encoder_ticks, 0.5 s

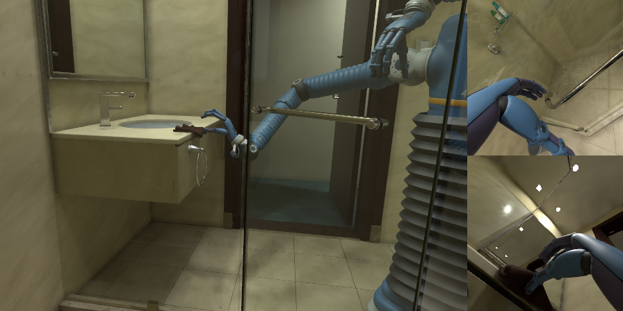R joints 15 81 -42 97 -64 -93 133, 628 -822 806, 70 -71 7, -5 5 100, 56, tips 15 6 144, 23 76 143, 7 77 142, -10 78 137. L joints 117 27 -86 128 74 -96 100, 534 -45 1018, 0 0 -100, -100 0 0, 116, tips 15 27 139, 23 -111 142, 6 -111 142, -10 -112 137. Torso joints 236. Camera 1355 408 976, -57 -79 -21, -81 58 2
2224,2974,1565,3155,1318,987,3560,56,15,6,144,23,76,143,7,77,142,-10,78,137,3382,2355,1069,3505,2895,951,3184,116,15,27,139,23,-111,142,6,-111,142,-10,-112,137,236

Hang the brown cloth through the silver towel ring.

2224,2966,1564,3148,1312,988,3563,42,15,11,144,23,65,143,6,68,142,-10,69,137,3382,2355,1069,3505,2895,951,3184,116,15,27,139,23,-111,142,6,-111,142,-10,-112,137,236
